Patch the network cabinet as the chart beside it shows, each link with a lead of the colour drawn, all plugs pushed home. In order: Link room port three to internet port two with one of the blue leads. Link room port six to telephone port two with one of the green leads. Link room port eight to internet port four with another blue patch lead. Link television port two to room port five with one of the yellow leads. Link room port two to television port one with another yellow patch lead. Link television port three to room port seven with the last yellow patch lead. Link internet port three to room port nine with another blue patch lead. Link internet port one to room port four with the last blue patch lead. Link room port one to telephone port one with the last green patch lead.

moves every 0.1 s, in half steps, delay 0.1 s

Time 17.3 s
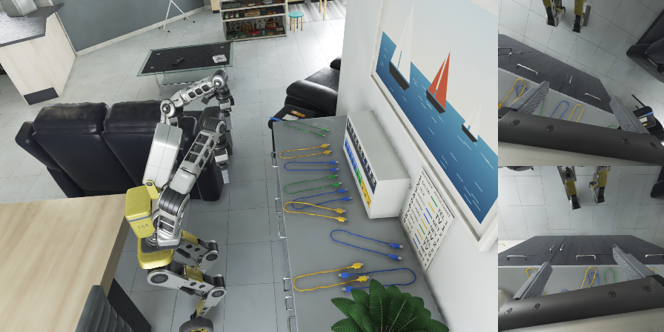C542 R454715478499600500478500597110e420689421 L454712561500600500478500597110e392691570

hold
R500496500 L500496500
R500486500e500486500 L500486500e500486500
R500472500e500470500 L500472500e498470501
R500458500e500458500 L500458500e500458500
R500448500e500456503 L500448500e505456496
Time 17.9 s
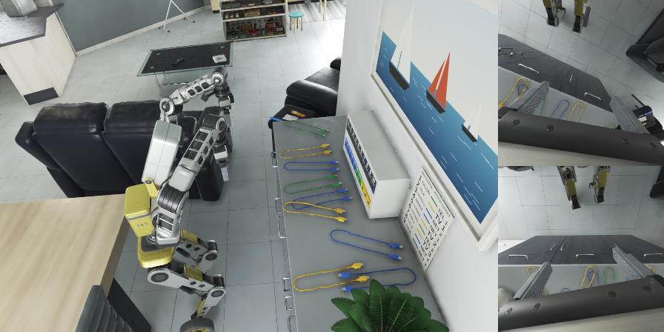C542 R454710478499600500478500598110e420684422 L454706561500600500478500597110e392686569

R500446500e501456504 L500446500e503452487
R500454500e501458502 L500454500e499454493
R500460500e500458500 L500458500e498458501
R500460500e499458498 L500460500e501460504
R500458500e500458500 L500458500e500456497
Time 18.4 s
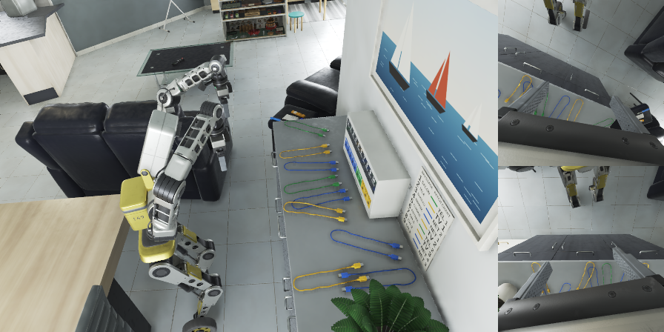C542 R455697478499600500478500597110e420672422 L454693561500600500478500597110e392674568

R500458500e500458500 L500458500e500458500
R500460500e500458500 L500458500e500458503
R500460500e500458500 L500460500e501460504
R500458500e500458500 L500460500e500458500
R500462500e500458497 L500464500e499460506
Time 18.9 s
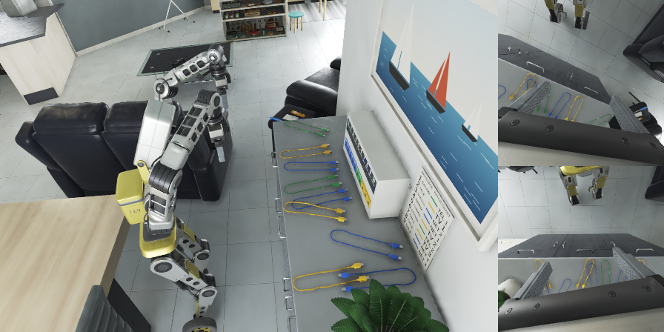C542 R455686478499600500478500598110e420661422 L454682561500600500478500597110e392663568

R500474500e501462494 L500474500e495464509
hold
hold
hold
hold
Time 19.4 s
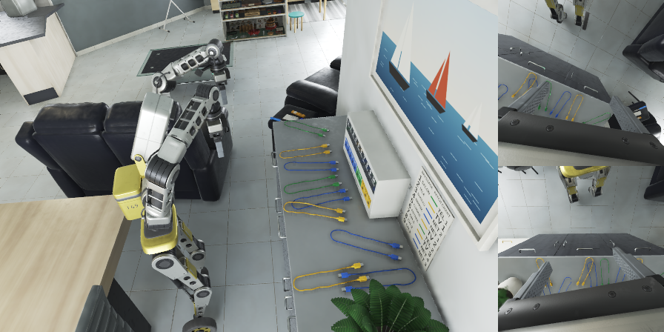C542 R455683478499600500478500598110e420656421 L454679561500600500478500597110e392658570

hold
R503508495509510505460e518512475 L503506487485496494460e496510527
R508520488521524513460e538530445 L507514474468490490460e493524558
R513532484535538523463e552550418 L514516454449482485463e494542583
R514536489543546530500e547562409 L520514437436476485500e494556593
R512536498545550536500e540568413 L521506428430470490500e496562586
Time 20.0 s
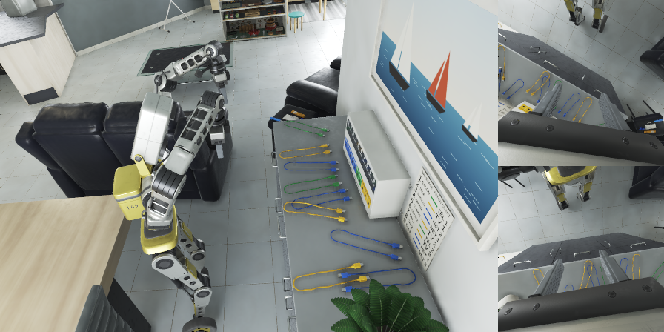C542 R456688476490598519499480598055e429665406 L457682554509596473470528591055e390666585

R509532511543552540500e526562424 L521494425428466497500e494554568
R508524519540552542500 L523484427429464505500
R509518526538550543500 L525480430431462510500
R510512531537548548500 L526476437432462518500
R512506534535548549500 L528472443434464524500
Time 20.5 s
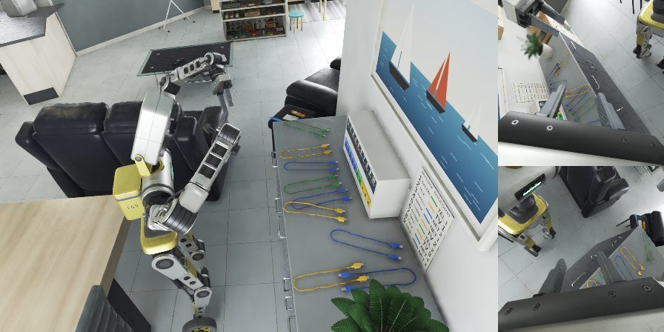C542 R459695480476575562554457573055e433680390 L462679535525564427445571544055e389678598

R516500536532548551500e497532468 L530472452436464529500e493516516
R519496536532546554500e497526477 L532474458437464534500e493512511
R524492535530544555500 L533474468438466538500e498512510
R528490534527544558500 L535478474441468541500
R534490532526542559500 L537484479443470544500
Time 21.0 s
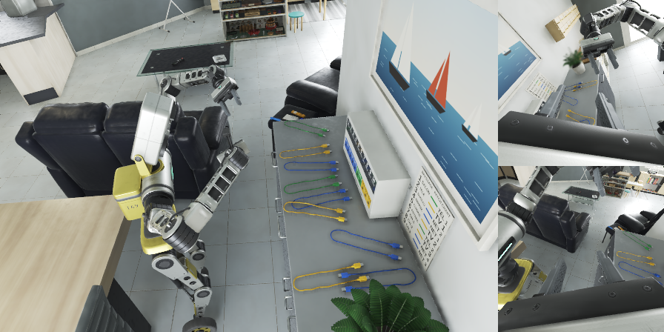C542 R464694490480541589593480530055e433687384 L471672523538525411420557482055e388681601

R537490529526542559500 L538488484443470544500
R540490527526540559500 L539492488443472547500
R543492524524540561500 L539498494444474549500
R548494520524538563500e506504501 L540504498445474550500
R548496517524538563500e507504502 L540510501445476550500
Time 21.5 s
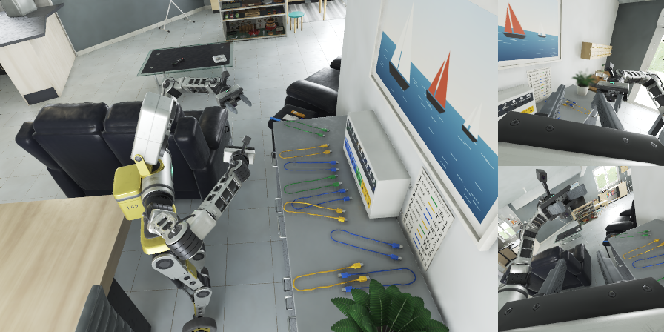C542 R475692497501514599594533494055e435691382 L481670520556501417417499444055e390683602

R551500515525536562500e513510503 L538514502445476550500
R551502512525536562500 L538518505445476550500
R549504506526532559500 L535520508449478545500
R545506504523530553500 L529524510452480539500
R540510501521526545500 L529528513451480541500
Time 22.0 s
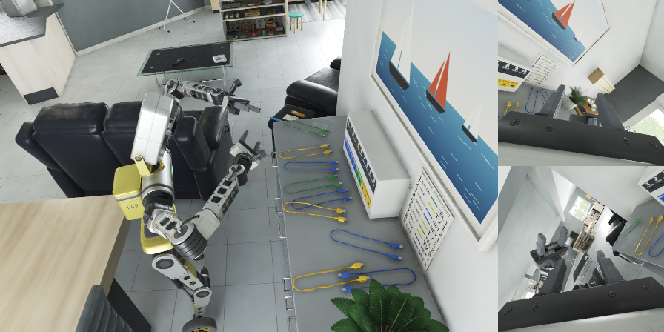C542 R488692500529499596556581483055e439695383 L491675521574493433444438445055e395688603

R534510500519522539500 L527532514448480543500e535550510
R534510498522524542500 L527536517445478543500
R536512496524526545500 L525542518445476543500
R539518494528528550500 L523542522442476543500
R540520492531530553500 L521546522441474541500
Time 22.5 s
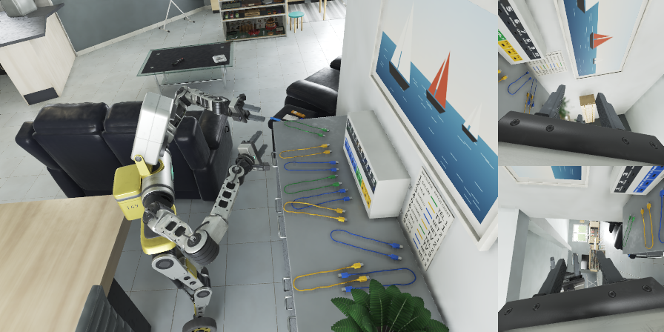C542 R497696500551498586516598493055e447707385 L498684525588497452485403479055e404701605

R541524490533532556500 L517548527439472540500
R538528487537534558500 L513550528438470538500
R536534484540536558500 L510552531437470537500e517524496
R532536482540536555500 L505554532437468534500
R526538478542536554500 L502556537437466531500
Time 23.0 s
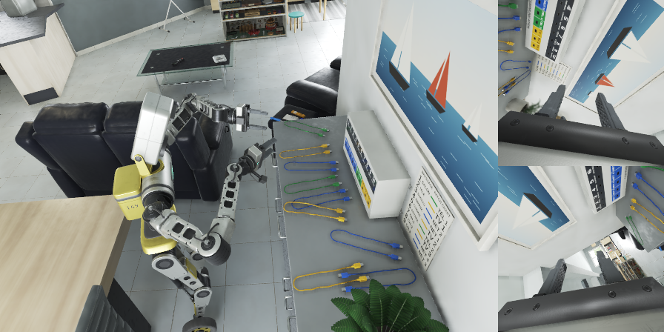C542 R508703496575506566468590529055e454715391 L501698532596509475518408536055e410709604

R522540474543538552500 L499558540436464529500
R518544472543540552500 L495558541438462528500
R516548469544540550500 L490560542439460527500
R510550465544542550500e512512518 L487562544439456524500
R505554462542542548500e510510515 L483562545438454523500e503520500
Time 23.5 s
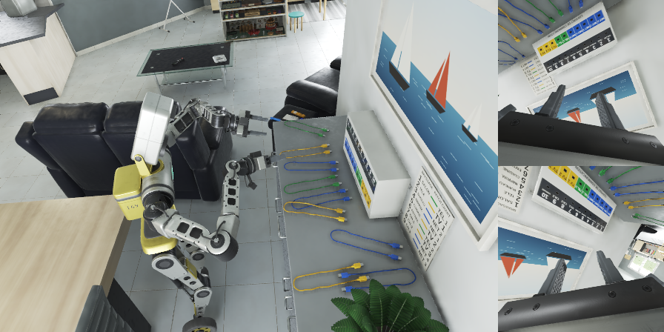C542 R513715489588523542452549573055e458720396 L500713543596528499515450585055e412717604

R501556460542544548500e507512512 L477564548440452521500e500520503
R495558460541544547500 L474562547444452520500e497522505
R493550467532536539500 L478554539456460516500
R494538474522526526500 L482538528469470510500
R496520485511516514500 L490520516484484506500
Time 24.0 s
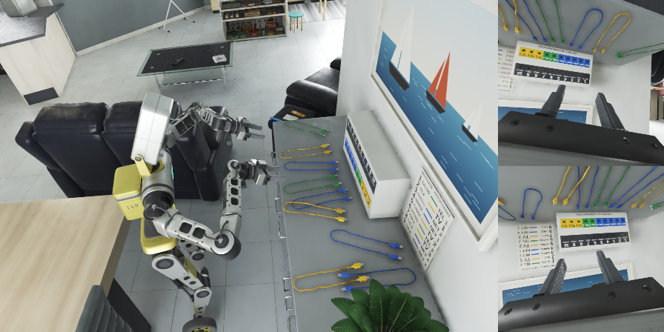C542 R512729479585547522473504596055e459724398 L495729555586548518482495598055e412722605

L497508505494494502500
hold
hold
B500500501
B500500509
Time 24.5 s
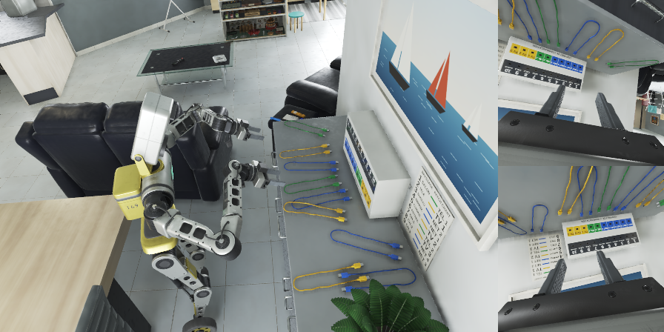C542 R511730478585550519478500597055e459724399 L494731556584550520477500597055e412723605

B500500524
L500500503 B500500541
R501500504 L498500504 B500500554
B500500564
R500500503 L498500501 B500500569
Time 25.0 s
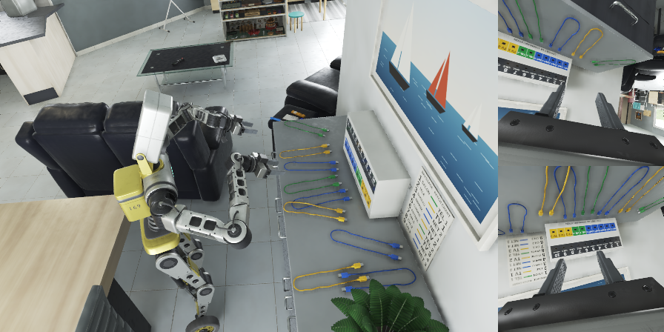C542 R511730501581550532463500593055e472724414 L481730575580550533463500593055e392723610

B500500569
B500500564
B500500555
B500500542
R500500497 B500500526
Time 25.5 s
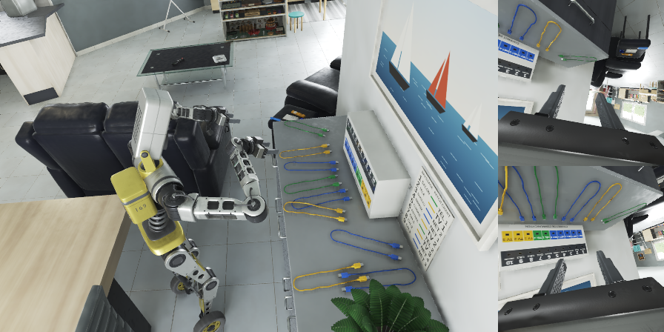C542 R504730532572550549443500582055e485724438 L459730597571550549443500582055e365723612

L503500497
R502500496
L503500497
hold
hold
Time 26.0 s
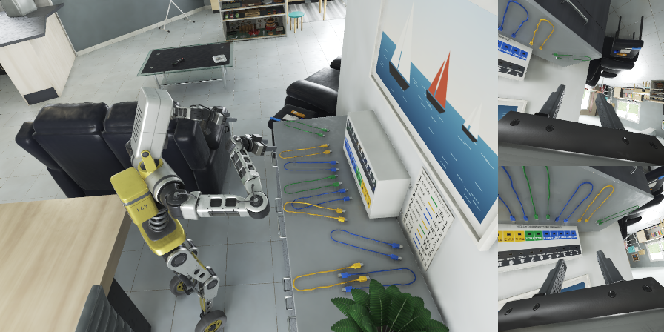C542 R504730533571550550442500581055e486724440 L458731598570550550442500581055e363723612

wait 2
B501500500
B508500500
B519500500
B531500501
B542500501
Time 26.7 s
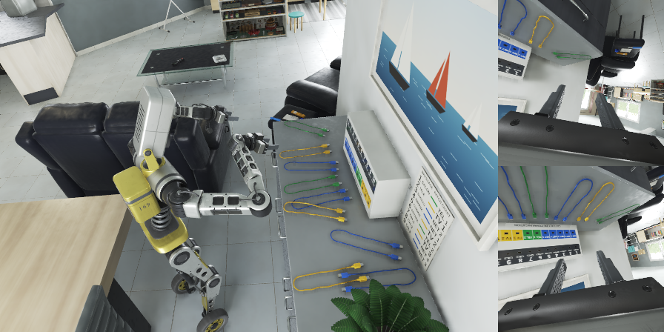C542 R509730537571549550442500581055e492724444 L463730602570550550442500581055e369723616

B552500501
B559500501
B564500502
B566500502
B566500502
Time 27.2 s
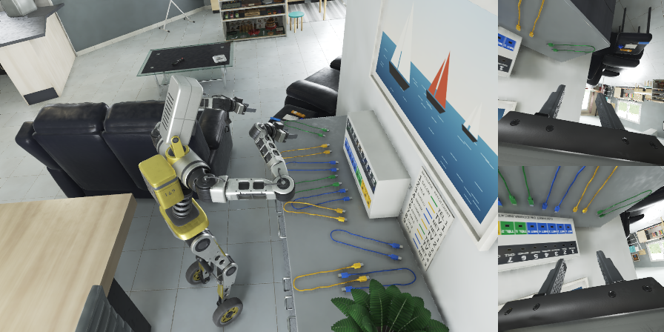C542 R535730557570550551441500581055e518724463 L488730621570550551441500581055e394723634

B564500501
B561500501
B554500501
B546500501
B535500501
